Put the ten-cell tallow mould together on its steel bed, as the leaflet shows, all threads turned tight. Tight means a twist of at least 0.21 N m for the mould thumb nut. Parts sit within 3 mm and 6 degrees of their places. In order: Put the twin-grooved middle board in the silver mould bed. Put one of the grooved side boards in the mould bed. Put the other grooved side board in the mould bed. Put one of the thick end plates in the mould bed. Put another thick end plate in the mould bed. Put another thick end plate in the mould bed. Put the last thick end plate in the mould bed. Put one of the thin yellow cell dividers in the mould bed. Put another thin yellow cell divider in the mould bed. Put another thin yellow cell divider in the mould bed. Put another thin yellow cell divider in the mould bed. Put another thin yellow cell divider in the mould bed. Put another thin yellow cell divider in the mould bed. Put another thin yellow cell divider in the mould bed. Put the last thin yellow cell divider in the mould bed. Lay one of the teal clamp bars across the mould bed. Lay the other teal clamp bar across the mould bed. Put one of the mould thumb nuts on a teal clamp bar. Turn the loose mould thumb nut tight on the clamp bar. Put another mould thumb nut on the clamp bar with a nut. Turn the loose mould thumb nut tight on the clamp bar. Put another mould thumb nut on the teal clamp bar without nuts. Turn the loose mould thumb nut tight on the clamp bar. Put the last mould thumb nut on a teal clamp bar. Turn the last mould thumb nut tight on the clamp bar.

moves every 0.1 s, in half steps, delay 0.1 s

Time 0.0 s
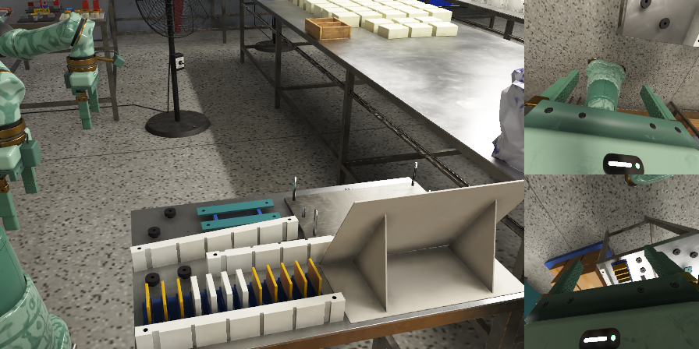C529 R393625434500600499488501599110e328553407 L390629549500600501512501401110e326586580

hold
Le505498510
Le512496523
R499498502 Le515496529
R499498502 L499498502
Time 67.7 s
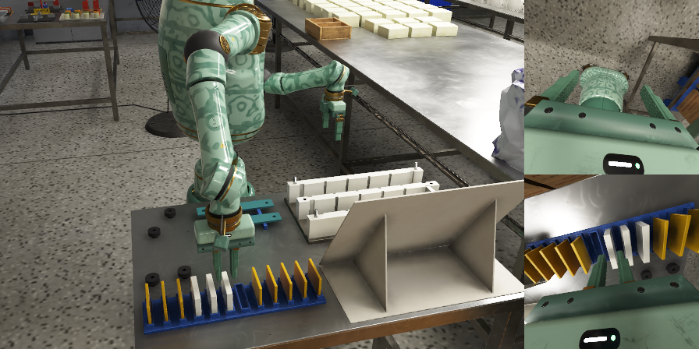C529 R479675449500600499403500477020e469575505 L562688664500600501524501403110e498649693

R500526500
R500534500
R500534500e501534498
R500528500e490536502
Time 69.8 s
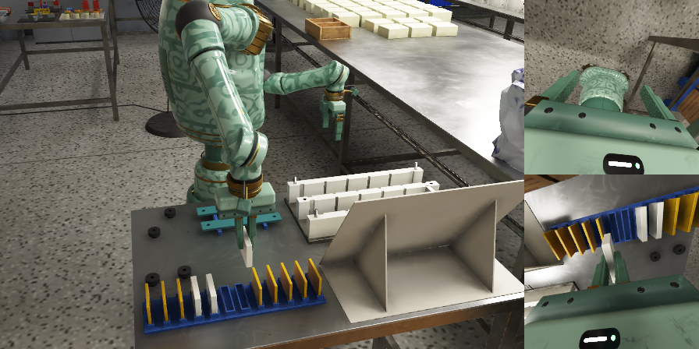C529 R491662459500600499403500477011e466559509 L562688664500600501524501403110e498649693

R595500583e544472498
R594500580e545480496
R594500580e551484496
R593500582e554490496
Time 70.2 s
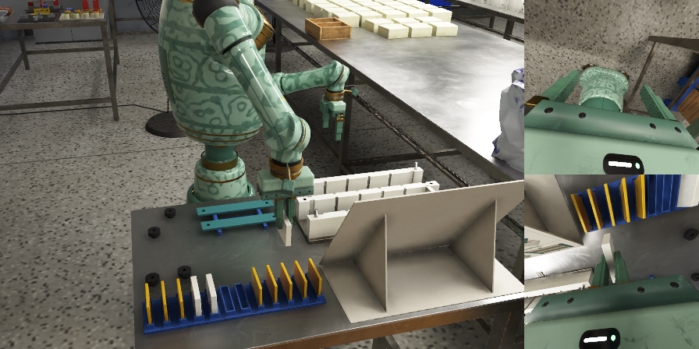C529 R512662477500600499403500477011e476552508 L562688664500600501524501403110e498649693

R593500582e555498494
R593498579e553508493
R593498579500502500500e552518492
R594500580
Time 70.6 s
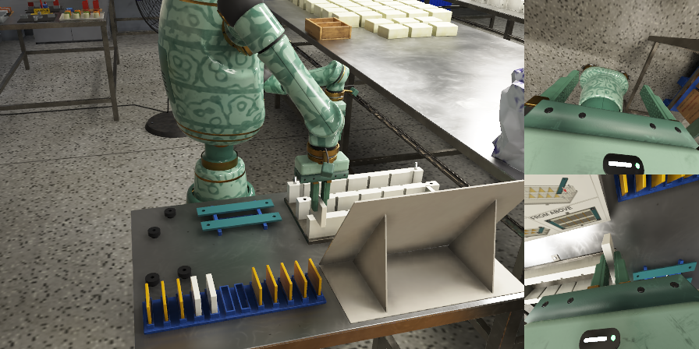C529 R533662495500600499403500477011e488551507 L562688664500600501524501403110e498649693

R594500580
R593498579
R593498579
R594500580
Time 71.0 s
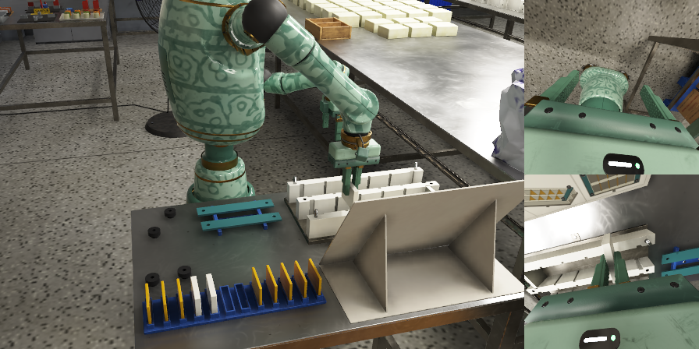C529 R554662513500600499403500477011e500559505 L562689664500600501524501403110e498649693

R594500580
R593498579
R594498580
R593500582e577608539
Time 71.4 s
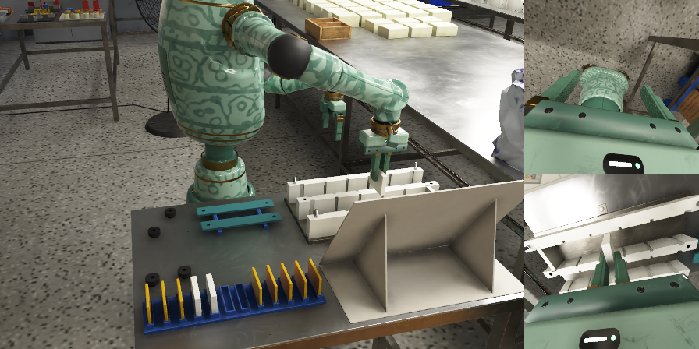C529 R575662531500600499403500478011e514580506 L562688664500600501524501403110e498649693

R593500582
R593496579
R582498570
R572500561
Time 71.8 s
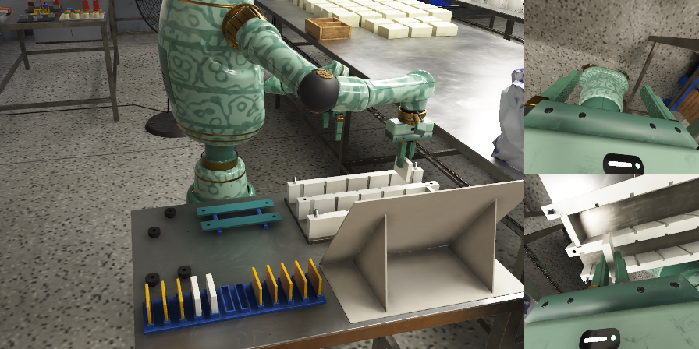C529 R596662549500600500402500478011e532600517 L562689664500600501524501403110e498649693

R556514548
R540528534
R521532518
R506530505
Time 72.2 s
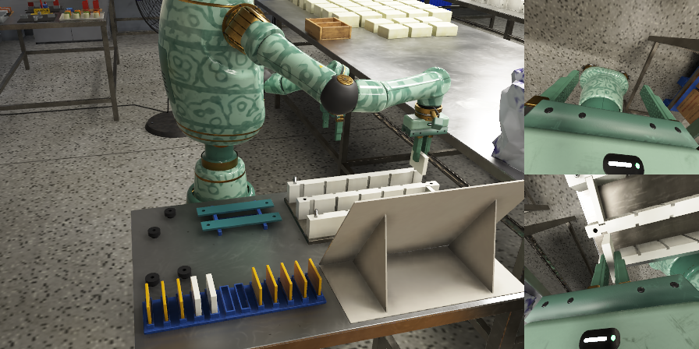C529 R609665560500600499402500478011e544606530 L562689664500600501524501403110e498649693

R498520499
hold
hold
hold
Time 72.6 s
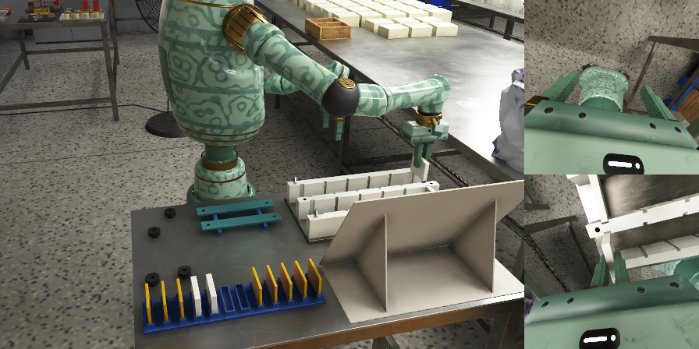C529 R610669561500600499402500478011e544608531 L562689664500600501524501403110e498649693

hold
R498504499
R500512497
R498514499
R498514499
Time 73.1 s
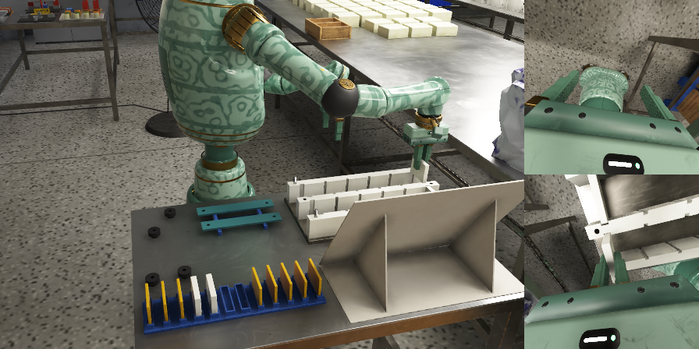C529 R610671560500600499403500478011e544609532 L562689664500600501524501403110e498649693

hold
hold
hold
R499518502
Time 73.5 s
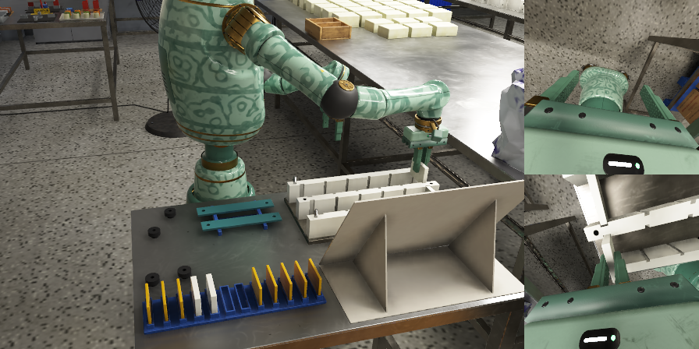C529 R610672560500600499402500478011e544609532 L562689664500600501524501403110e498649693

R499536502
R500544500
R500542500
R499532502
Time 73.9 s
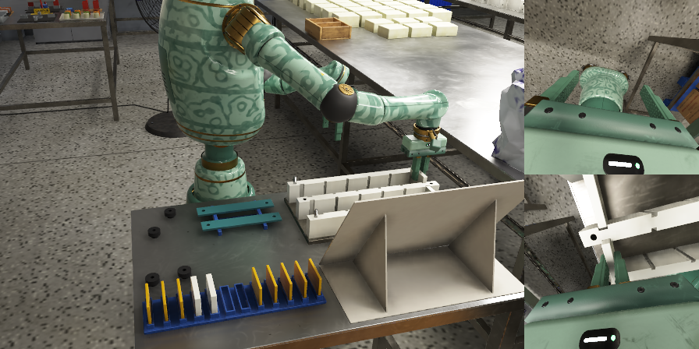C529 R610680560500600499402500478011e544612534 L562689664500600501524501403110e498649693

R499522502
R500510500
R500504500498500499510
R500504500500500500509
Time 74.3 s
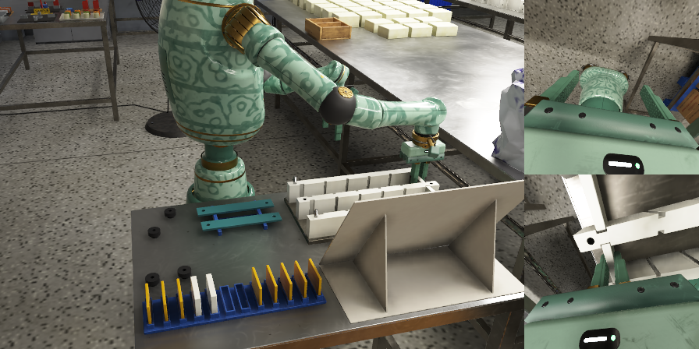C529 R610684560500600499402500478011e544615535 L562688664500600501524501403110e498649693

hold
hold
R497494500
R497472500
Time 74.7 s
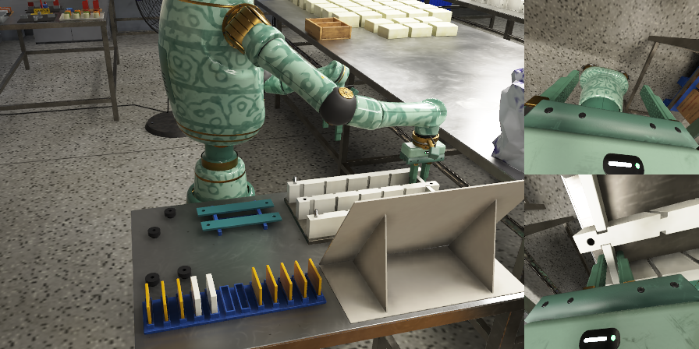C529 R610685560500600499402500478020e544615535 L562689664500600501524501403110e498649693

R500448500
R501426498
R497416497
R480420486
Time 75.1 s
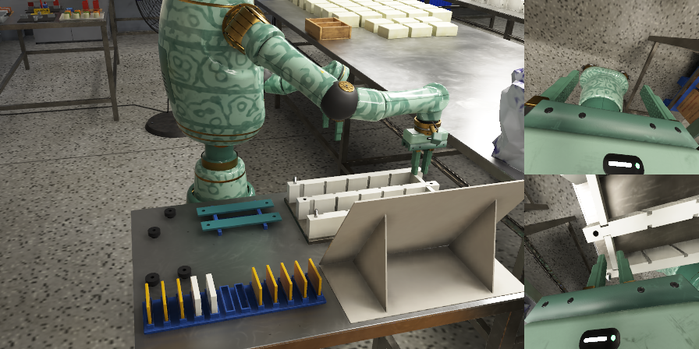C529 R610672560501600499402500478020e544610532 L562689664500600501524501403110e498649693

R462436470
R436462448
R412488428
R401498419
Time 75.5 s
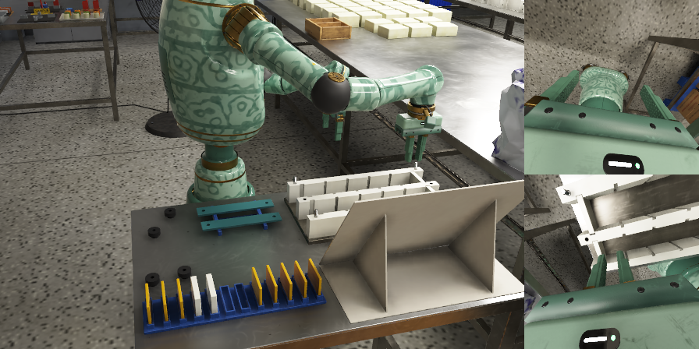C529 R599661552501600499402501478020e537602522 L563689664499600501524501403110e498649693

R400500417
R400500417
R401500419
R402498417
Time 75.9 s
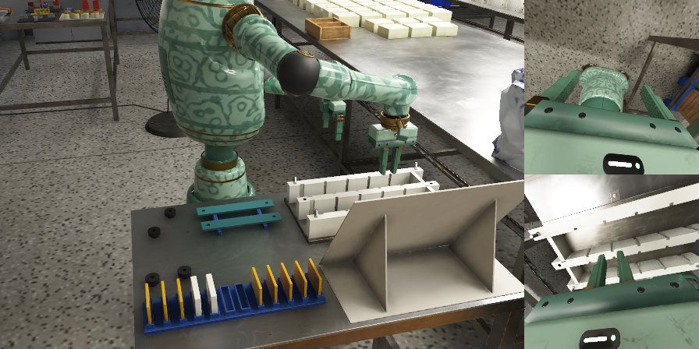C529 R578661534501600499403501478020e517586507 L562689664499600501524501403110e498649693

R404498413
R405498411e438412502
R406498410
R410498408
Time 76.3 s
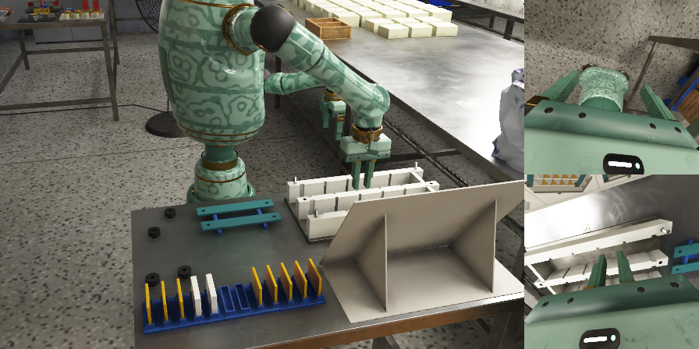C529 R557661515501600499403501477020e503562505 L562689664499600501524501403110e498649693

R412500406
R416500405
R417498403e455488504
R418498402e455500501
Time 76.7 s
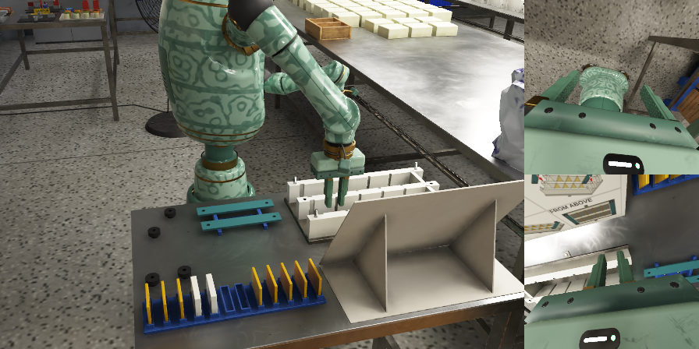C529 R538661493501600499403500478020e492553507 L562689664500600501524501403110e498649693

R420498400e457510498
R421500401e463518497
R421500401e469524497
R423498403e473530495
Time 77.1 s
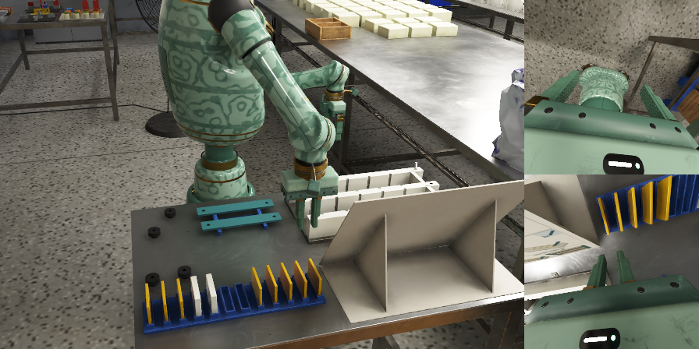C529 R520661471501600500402500478020e482555506 L562689664500600501524501403110e498649693

R426498405
R435502419
R448504435
R470514461
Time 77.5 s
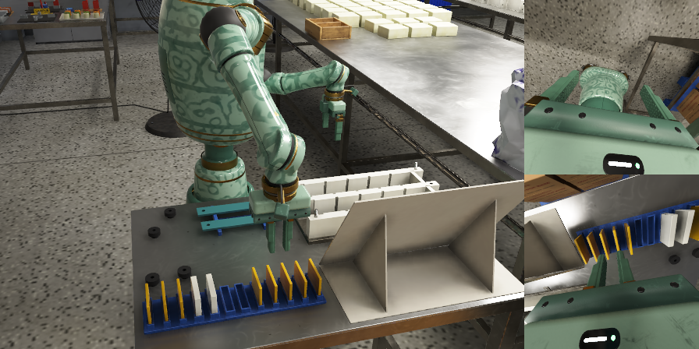C529 R504661452501600500402501478020e478563505 L562688664500600501524501403110e498649693

R489522482
R497516495
hold
R502500501
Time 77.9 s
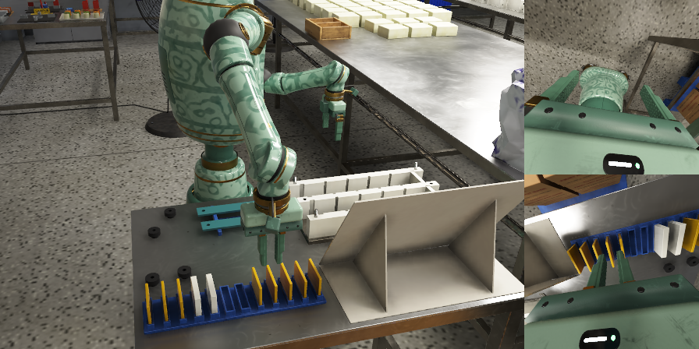C529 R501665448500600499403500478020e479569503 L562689664500600501524501403110e498649693

hold
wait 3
R499500502
hold
R500500500
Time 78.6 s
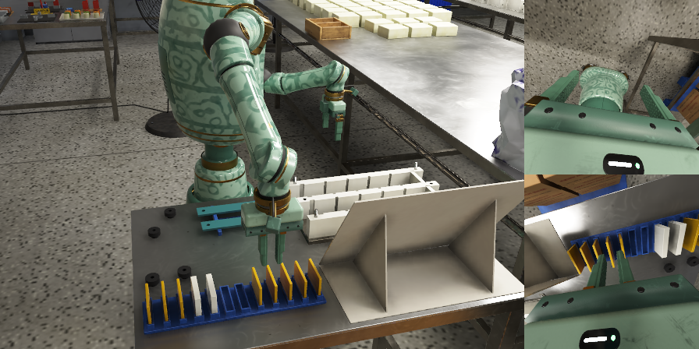C529 R502665448500600499402500478020e479569503 L562688664500600501524501403110e498649693

hold
hold
B496501500
B484503499
B469506499
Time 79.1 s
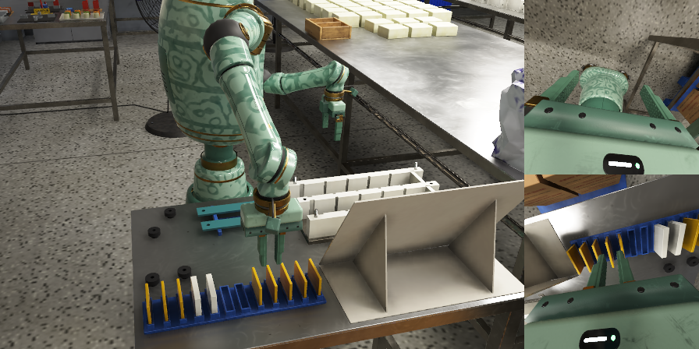C529 R501665448500600499402500478020e479569503 L561689664499600501524501403110e498649693

B458508498
B452510498
B453510498
B461508498
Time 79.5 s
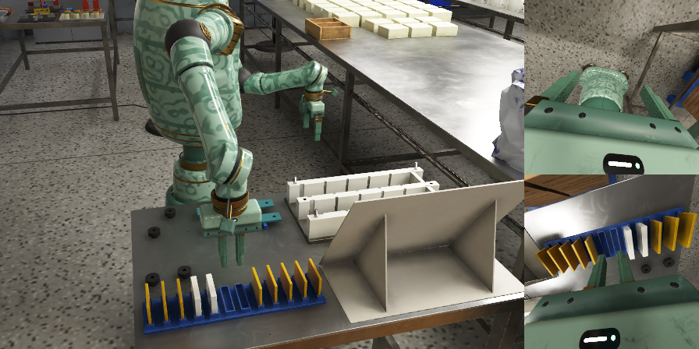C529 R479665447500600499402500478020e461569503 L541688663500600501523501403110e480649692

B473505499
hold
hold
hold
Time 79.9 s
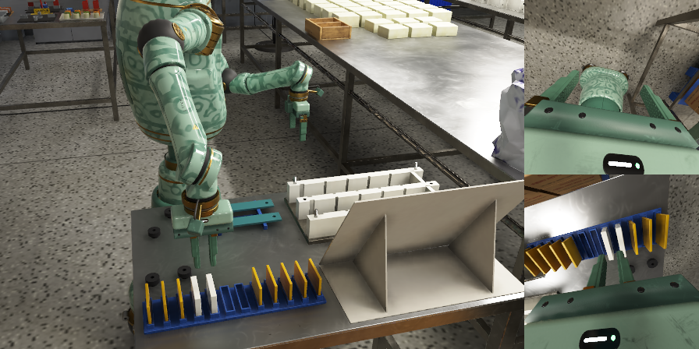C529 R469665446500600499402500479020e448569502 L532688662500600501523501403110e468649692

hold
hold
hold
hold
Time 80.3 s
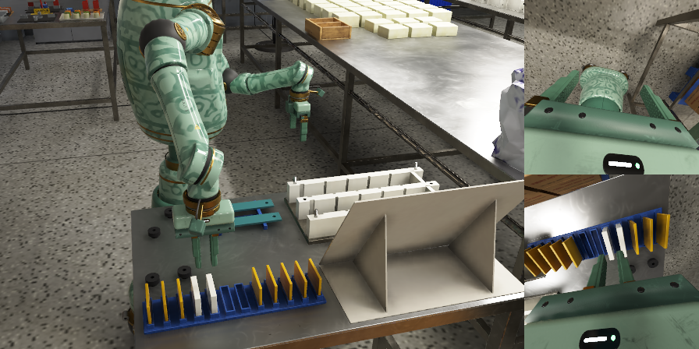C529 R469665446500600499402500479020e448569502 L532688662500600501523501403110e468649692

hold
hold
R499502502
R505522504500498500500
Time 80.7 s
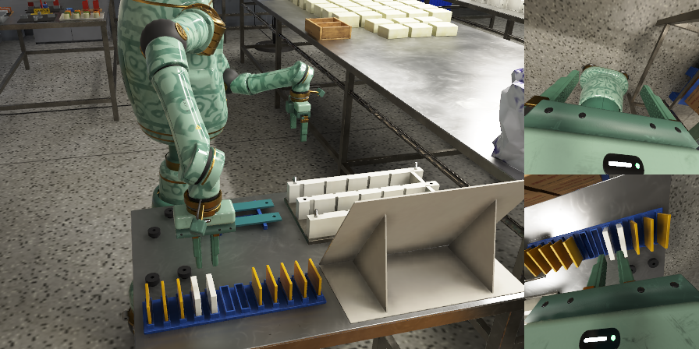C529 R470665446500600499402500479020e448569502 L532688662500600501523501403110e469649692

R509544505
R506546502500498500500
R502536501
R499518502
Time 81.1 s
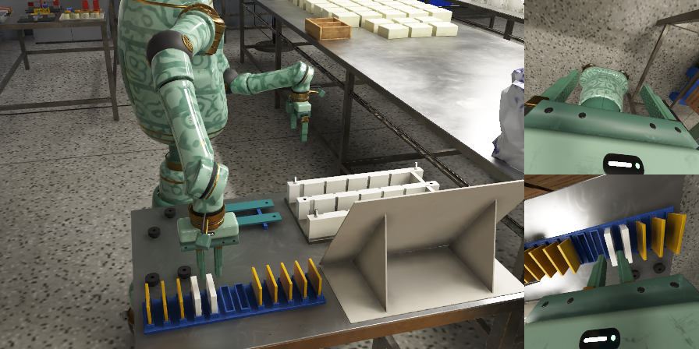C529 R471674447500600500403500477020e451574501 L532689662500600501523501403110e469649692

hold
hold
R498498499
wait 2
R500512500
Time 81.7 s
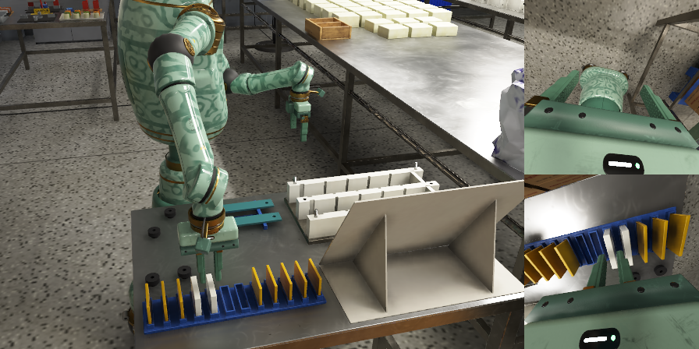C529 R471675447500600499403500477020e451575501 L532688662500600501523501403110e469649692

R500526500
R501534498
R501534498e504532501
R501526498e483536504
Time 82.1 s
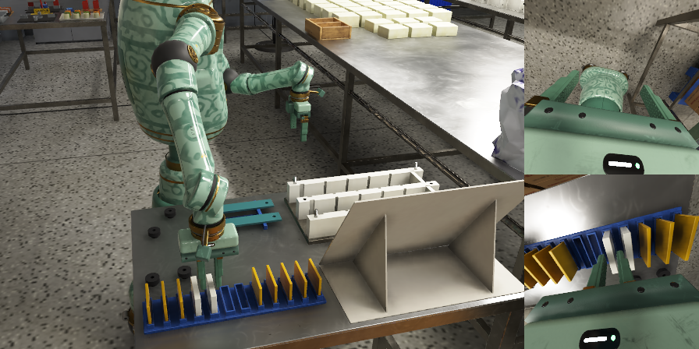C529 R471680447500600500403500477020e453580501 L532688662500600501523501403110e469649692

R500520500e471538504
R497512500e479528506
R497504500500500500480e493512502
Re500500500
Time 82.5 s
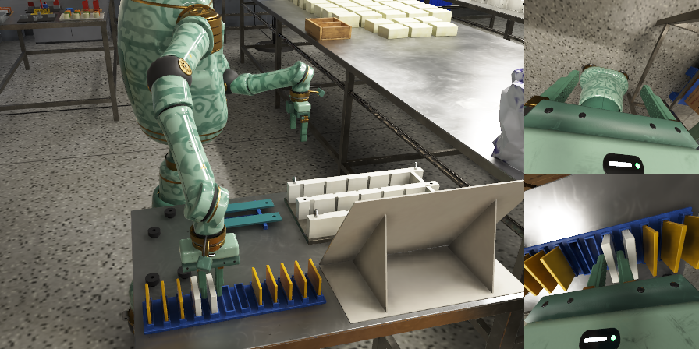C529 R471685447500600500403500477020e449587501 L532688662500600501523501403110e469649692

hold
hold
R500496500
R500476500
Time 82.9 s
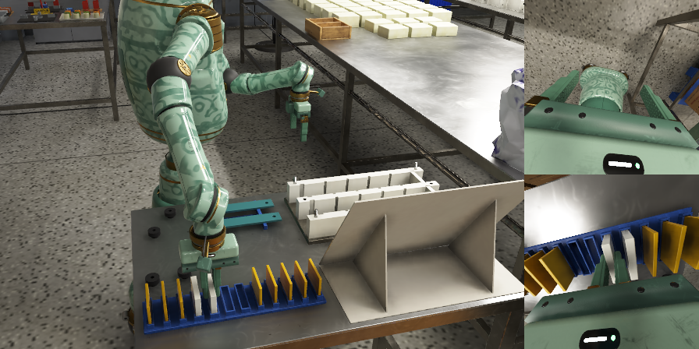C529 R471685447500600500403500477011e449587501 L532689662500600501523501403110e469649692

R499454502
R497434503
R500422503
R508422512
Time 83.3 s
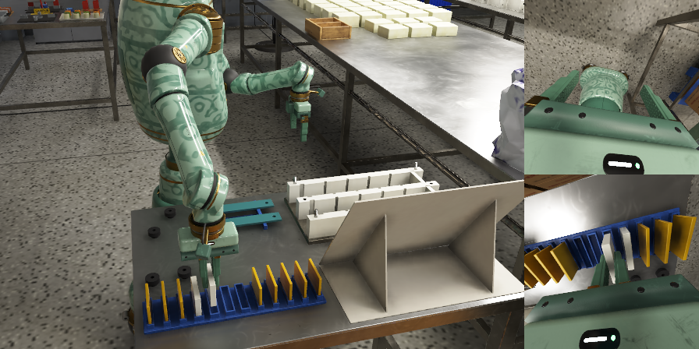C529 R471676447500600499403500477011e447579502 L532689662500600501523501403110e469649692

R520430525
R541456551e482452511
R560482572
R572496585
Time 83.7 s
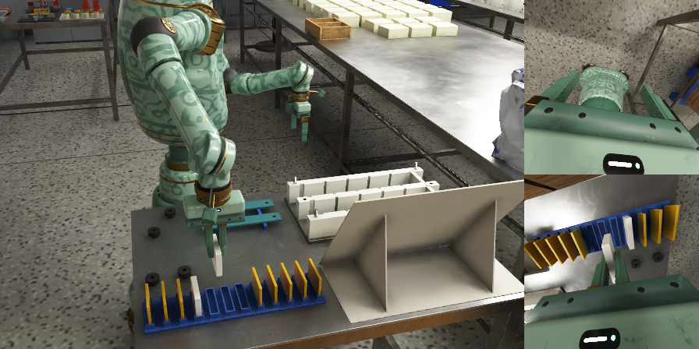C529 R476662453500600499403500477011e442567503 L532689662500600501523501403110e469649692

R575500590
R577498592
R577498592e525492498
R577500592e527500496
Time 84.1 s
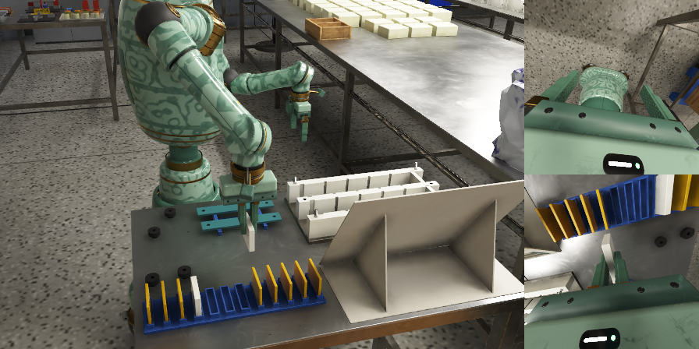C529 R492661472500600499403500477011e446560504 L532689662500600501523501403110e469649692

R575500590e534504494
R575500590
R575498590
R575498590
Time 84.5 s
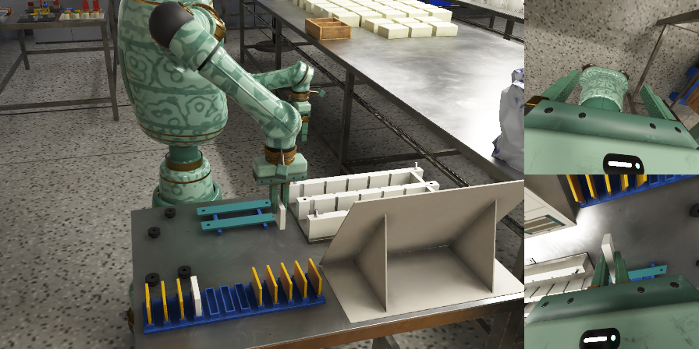C529 R510661492500600499403500477011e454561503 L532688662500600501523501403110e469649692

R575500588
R566500580
R556502566
R543514552
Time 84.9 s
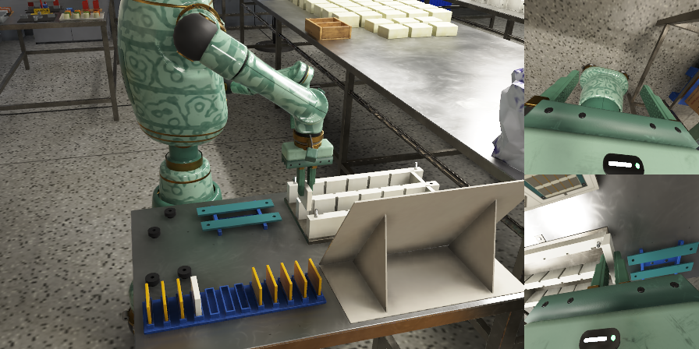C529 R526661511500600499403500477011e466567502 L532689662500600501523501403110e469649692

R531528537
R517532520
R505528507
R499516502
